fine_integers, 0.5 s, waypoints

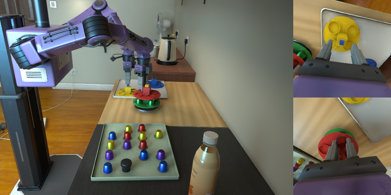R 530 -23 104, 0 0 -100, 62 78 0, 26. L 450 133 86, 0 0 -100, 7 100 0, 56. Base. Camera 457 -1099 490, 8 92 -38, 100 -7 3
52993,-2291,10393,-10315,-29667,62,2613,44969,13289,8621,-1069,-31354,-12,5562,0,0,0

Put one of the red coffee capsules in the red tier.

52992,-2353,10191,-10210,-29715,49,4213,44909,13255,8613,-1194,-31400,6,5562,-2,0,-2
